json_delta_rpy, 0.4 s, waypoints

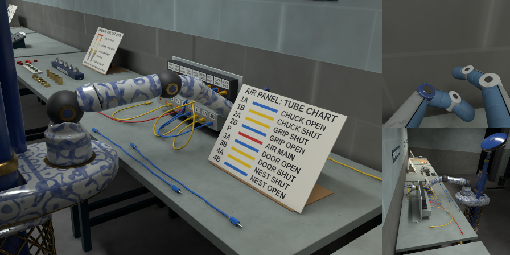R 919 -159 121, 98 -17 -2, -16 -85 -51, 90, tips 0 28 100, 17 9 146, -97 56 128. Base. Camera -311 -1139 609, 56 75 -36, 80 -60 2

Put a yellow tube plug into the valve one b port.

{"arm": {"position": {"x": -9.2, "y": -0.9, "z": -0.6}, "rotation": {"roll": -0.6, "pitch": 1.0, "yaw": -0.8}, "grip": 0.60, "thumb": {"thumb_x": 0.0, "thumb_y": 0.2, "thumb_z": 0.9}, "index": {"index_x": -0.1, "index_y": 0.0, "index_z": 0.0}, "middle": {"middle_x": 2.5, "middle_y": -2.8, "middle_z": 1.6}}}
